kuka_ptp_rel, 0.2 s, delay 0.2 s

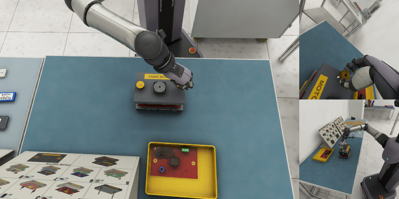R joints 136 80 51 106 -71 -59 -18, 477 -266 142, 0 0 -100, 77 64 0, 20, tips 13 22 104, 20 55 105, 5 54 105, -8 36 47. Torso joints 621. Base. Camera 711 -471 775, -34 13 -93, 47 88 -5

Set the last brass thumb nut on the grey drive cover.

PTP_REL {A1 -0.26, A2 0.08, A3 -0.24, A4 0.13, A5 -0.19, A6 0.46, A7 -0.06}
GRIP(5.2)
